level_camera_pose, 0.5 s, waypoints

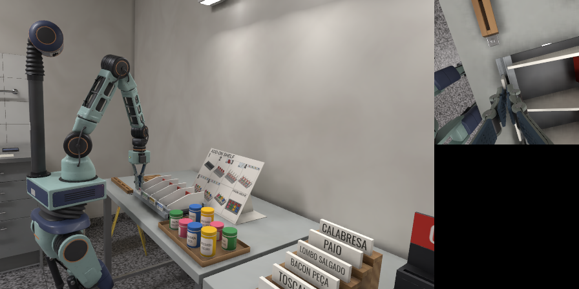R -382 446 1465, 0 100 0, 81 0 59, 4. Base. Camera 1382, 1 14 99, 100 -5 0
R405611616500600500581500559004 B500500500

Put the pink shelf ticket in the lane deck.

R405614616499600500581501558000
